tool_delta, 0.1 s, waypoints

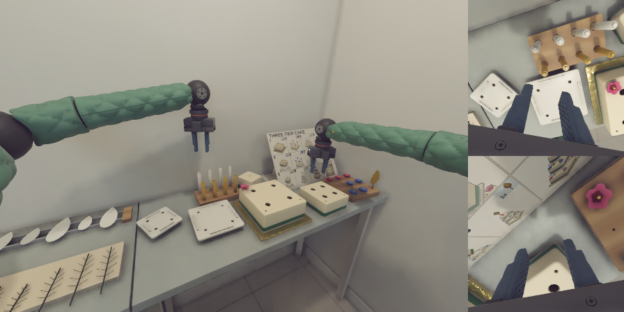R 409 364 770, -1 100 0, 100 1 -5, 44. L -130 215 659, 0 100 0, 100 0 -9, 34. Base. Head 4 20. Camera 467, 0 35 94, 100 0 0

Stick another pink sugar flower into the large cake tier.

R513528506500501493500 L500499501500500499500 B500500500 E498501
